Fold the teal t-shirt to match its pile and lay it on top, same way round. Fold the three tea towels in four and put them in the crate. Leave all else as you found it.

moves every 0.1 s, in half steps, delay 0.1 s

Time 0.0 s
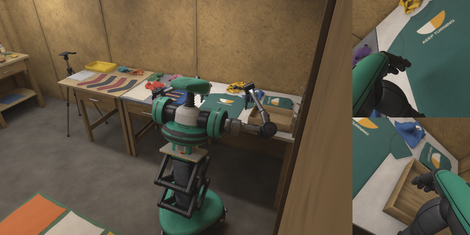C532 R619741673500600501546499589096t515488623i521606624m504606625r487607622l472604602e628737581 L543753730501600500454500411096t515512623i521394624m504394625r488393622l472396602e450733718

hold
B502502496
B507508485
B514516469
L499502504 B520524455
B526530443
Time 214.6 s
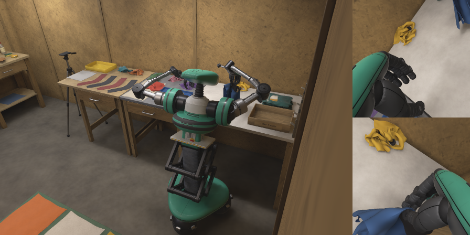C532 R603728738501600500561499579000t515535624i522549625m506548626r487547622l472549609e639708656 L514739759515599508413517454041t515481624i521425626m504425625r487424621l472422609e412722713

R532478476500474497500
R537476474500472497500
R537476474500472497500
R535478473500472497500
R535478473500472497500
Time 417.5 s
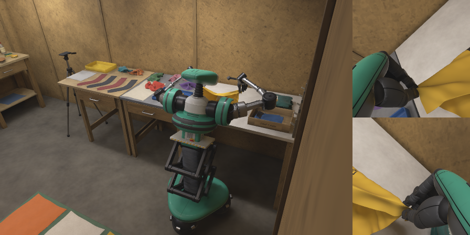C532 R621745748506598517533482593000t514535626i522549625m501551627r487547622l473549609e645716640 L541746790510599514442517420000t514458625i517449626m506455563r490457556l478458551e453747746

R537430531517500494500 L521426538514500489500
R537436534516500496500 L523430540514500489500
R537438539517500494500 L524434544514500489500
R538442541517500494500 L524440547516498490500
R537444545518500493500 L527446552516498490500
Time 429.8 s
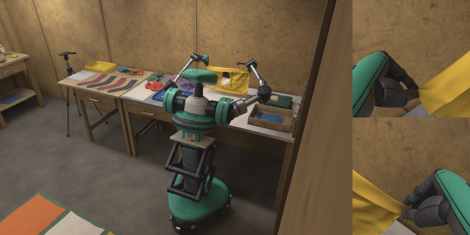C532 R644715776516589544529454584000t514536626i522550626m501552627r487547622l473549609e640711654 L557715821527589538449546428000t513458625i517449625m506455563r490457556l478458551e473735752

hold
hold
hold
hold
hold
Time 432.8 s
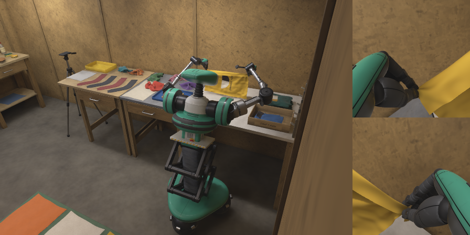C532 R640724769514591539530458586000t514536626i522550626m501552627r487547622l473549609e642713648 L554723814524591534447541426000t513458625i517449625m506455563r490457556l478458551e467740751

R464526436482498507500 L466526435483500511500
R467528439482498507500 L467532439483500511500
R469536444479500507500 L472536444483500511500
R473540448482500507500 L472540446484500513500
R473544451482500507500 L473544451484500513500
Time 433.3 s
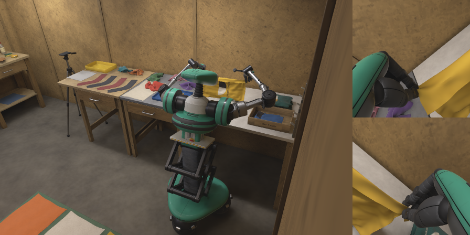C532 R632732754509597525532474591000t514536626i522550626m501552627r487547622l473549609e644714640 L546732798515596522444527421000t513458625i517449626m506455563r490457556l478458551e459743749

R474548452483500506500 L474550452484500510500
R474554455483500506500 L477554455484500510500
R476558459486500506500 L479558456487500510500
R479558459486500506500e503508480 L477558458487500510500t510469486
R477558458486500506500 L477556458487500510500t510478490i503515490
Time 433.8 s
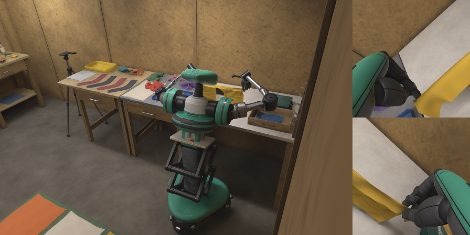C532 R626747742504599512533487593000t514536626i522550626m501551627r487547622l473549609e646718634 L540746787507599510443513419000t508446619i520465619m506454562r490457556l478458551e452747746

R477556458487498504500 L476556456489500509500t510479491
R476556456487498504500 L479556456489502509500
R477556458487500504500 L479556456490502507500t507509504i497485506m500502501r500500501l500500501e465508482
R477556458487500504500 L477556458490500507500t508510503m500503505r500502504l501501504
R477556458487500504500 L476556456490500507500m500503508r500502507l501502505
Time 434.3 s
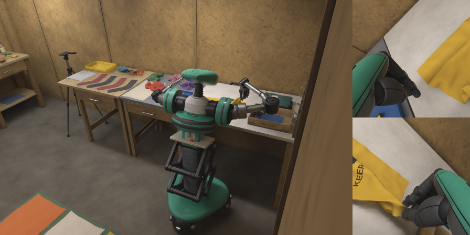C532 R620761730500600501533499594000t514536626i522550626m501551627r487547622l473549609e646721628 L534761775500600502442502419000t507451622i518459622m506454564r490458557l478459552e443750741

R477554455490500504500 L477554455489500506500t510481491i503514493m500502505r500501504l501501503
R476552453490500504500 L476552453490500507500t509482492i503513493m500499497r500499497l500499498
R474550452489500503500 L474550452490500507500t508491497i502504499m500500497r500499497l500499498
R473548451487500504500 L473548451490500507500t506509503i499487505m500500497l500499498
R473546451490500504500 L473546451490500507500m500502503r500501503l501501502
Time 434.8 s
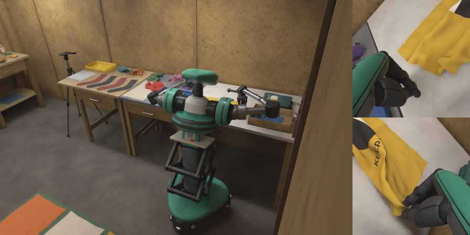C532 R613774718497600492533509594000t514536626i522550626m501551627r487547622l473549609e646725623 L527774763495600493442492419000t510449621i522460621m506455566r490458558l478459553e435752735

R477538458492500503500 L477536458492500506500m500501505r500501505l501502504
R483526469493500501500 L483526469t503505502i498495502m500501506r500501505l501502505
R491514483 L491512483497500503500t504501501i500498501m500500502r500500502l500500502
L497504494t504504502i500495502
Lt504506502i500494502m500500501r500500501
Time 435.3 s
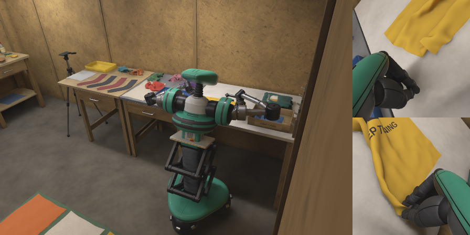C532 R610781711496599487533513593000t514536626i522550626m501551627r487547622l473549609e646727619 L524780756492599489442487419000t509452622i519455624m506457571r490459563l479460557e431751733

Li501493502m500500502l500500501
Lm500500503r500501502l500501502
Lt504505501i501495502
Lt503504501
Lt503503501
Lt503502501i501496502m500500499r500500499l501500499
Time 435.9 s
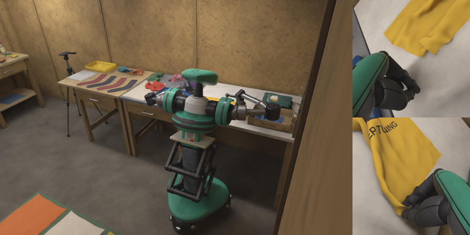C532 R610781711496599487533513593000t514536626i522550626m501551627r487547622l473549609e646727619 L524780756492599489442486419000t509453621i520454624m506457574r490460565l478461559e431751733

L503496500m500500498
L508486503501498499500t502511502i500490503m500500499
L517474506503496497500t501523502i499477504m500500501r500500501l500500501
L528462508504492496500t500527502i499471503m500500502r500500502
L538460510504490496500t502521501i500478501
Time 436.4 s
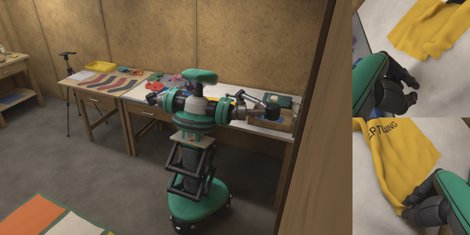C532 R610780711496599487533513593000t514536626i522550626m501551627r487547622l473549609e646727619 L527775757494599490445489418010t510471623i520436629m506457573r490460565l479461559e435753735

L544472513506490497500t502511500i498485499
L548486514506490497500t503504500i498495498
L550496515507488496500i498500498
L554498517507486496500t502500501i498502499
L557500517506486497500t501499501
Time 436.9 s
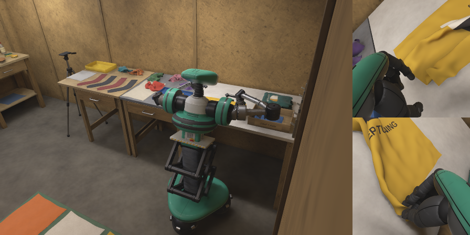C532 R610780711496599487533513593000t514536626i522550626m501551627r487547622l473549609e646727619 L539771761498600495453494412026t513482623i517425626m506457574r490460566l479461559e450756742

L557502517506488497500t501499501i498500500
L548502514506490497500t501499500i499501499
L534500508504492499500e533498510
L516500504t501499500i499501499
Li499500500
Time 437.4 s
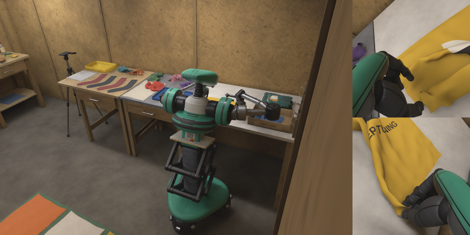C532 R610781711496599487533514593000t514536626i522550626m501551627r487547622l473549609e646727619 L550772764499600498460498408024t514481624i516426625m506457574r490460566l479461559e462757745

L500500500
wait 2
Lt500505501i501494501m500500506r500500502
Lt500515502i502485502m499494526r500502516l501502508
Lt501523501i503475500m498469545r498483545l500496531
Lt501525498i504479498m499445543r497447553l496469548
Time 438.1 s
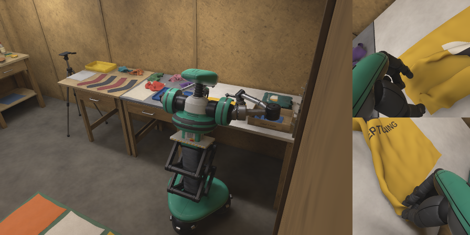C532 R610780711496599487533513593000t514536626i522550626m501551627r487547622l473549609e646727619 L550772765499600498460498408048t515494626i518409627m505452600r490462585l480464570e461757745

Lt501519497i502488498m500444526r497433537l492439536
Li502492498m499464507r499448512l493440513
Lm499484500r501481499l498466497
Lr501493498l500488495
Lt500496501i501505501m499504499r500502499l500510504
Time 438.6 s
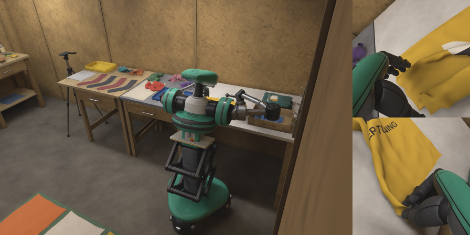C532 R610781711496599487533513593000t514536626i522550626m501551627r487547622l473549609e646727619 L550772765499600498460498408096t515512623i520394624m504394626r488397622l472400605e461757745

L500502500t500491501i501512501m500511499r500507500l500507503
L500504500t499487501i500512501m500512500r500512500l500504502
L499506499501500499500t499486501i500511500m500512501r500512500l501503501
L499508499t500488500i500511500m500513501r500511500l500509502
L499510499t500488500i500511500m500512500r500512500
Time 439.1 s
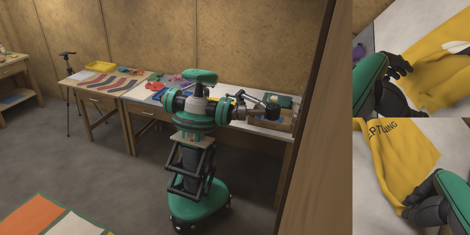C532 R610781711496599487533513593000t514536626i522550626m501551627r487547622l473549609e646727619 L550773764500600499460499408070t515496625i521411626m504411626r488410622l472410609e461758744

L500510500t500489500i500511500m500512500r500512500l500507501
L500510500t500495500i500502500m500501499r500507500l500504500
L499510499t500501500i500501500m500501500r500501500l500502500
L499510499t500498500i500502500m500502500r500501500l500503500
L500508500t500492499i500506499
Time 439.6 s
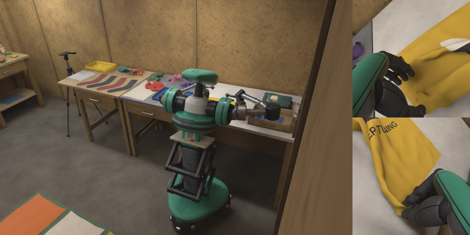C532 R610781711496599487533513593000t514536626i522550626m501551627r487547622l473549609e646727619 L550776764500600498460499408054t515488625i521419626m504419625r488420622l472418610e460759744

L500508500t500500499i500501500m500501500r500501500l500499500
L500508500t500499500i500501500m500501500r500501500l500500499
L499510499i500499500
L499510499l500501500
L500510500t500499500
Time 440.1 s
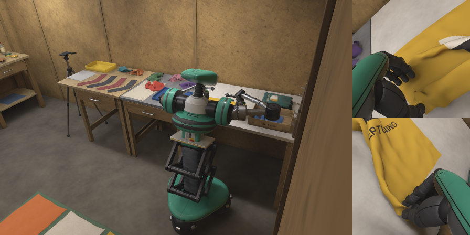C532 R610781711496599487533513593000t514536626i522550626m501551627r487547622l473549609e646727619 L550778764500600499460499408048t515485624i521422625m504422626r488421622l472419609e459760743

L501510499
L501510499
L500508500
L500508500
L500508500
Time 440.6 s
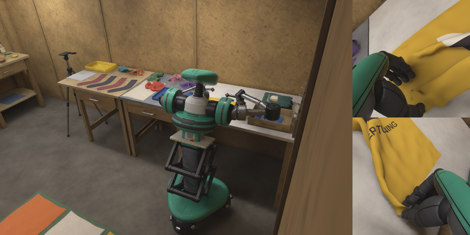C532 R610781711496599487533513593000t514536626i522550626m501551627r487547622l473549609e646727619 L550781764500600499460499408047t515484624i521422625m504422626r488421622l472420609e459761743

L499508499
hold
L500502500
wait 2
Lt500499500i500501500m500502500r500501500
Lt500495500i500504500m500505500r500505500l500504500
